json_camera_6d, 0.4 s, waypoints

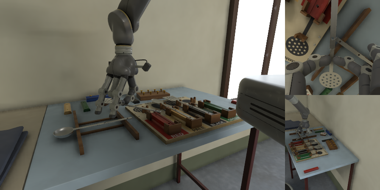R -68 33 586, -2 98 21, -52 17 -84, 2, tips 0 -15 159, 30 95 176, 0 10 161, -30 96 176. Camera 248, -2 -97 -26
{"arm": {"position": [-0.068, 0.033, 0.586], "rotation": [0.855, 0.125, -0.503, -0.518, 0.170, -0.838], "gripper": 0.002, "thumb": [0.000, -0.015, 0.159], "index": [0.030, 0.095, 0.176], "middle": [0.000, 0.010, 0.161], "ring": [-0.030, 0.096, 0.176]}}

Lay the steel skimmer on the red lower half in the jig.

{"arm": {"position": [0.005, 0.028, 0.598], "rotation": [0.495, 0.209, -0.844, -0.869, 0.084, -0.488], "gripper": 0.000, "thumb": [0.000, -0.007, 0.154], "index": [0.030, 0.095, 0.177], "middle": [0.000, -0.001, 0.154], "ring": [-0.030, 0.095, 0.177]}}
